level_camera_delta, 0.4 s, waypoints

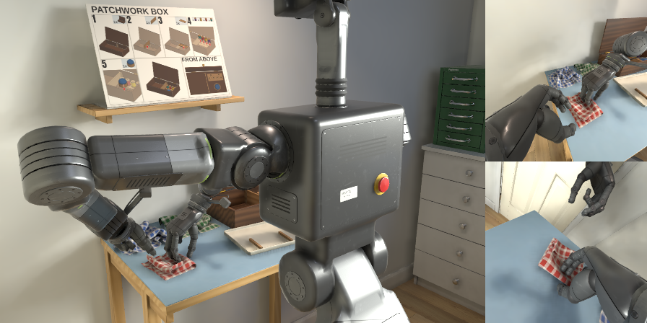R -183 587 1147, -4 100 -3, -78 -5 -63, 25, tips 15 27 124, 23 67 125, 6 67 126, -10 40 66, -22 39 60. L -248 492 1008, 47 82 33, 53 5 -85, 30, tips 15 -24 124, 24 -70 125, 6 -70 125, -10 -40 66, -21 -39 60. Base. Camera 604, 0 26 97, 100 2 0

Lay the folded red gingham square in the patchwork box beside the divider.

R498500499500500500494t500502500i500499500m500498500r499500500l501500499 L500500500500500500501t500500500i500501500m501500500r500500500l500500500 B500500500
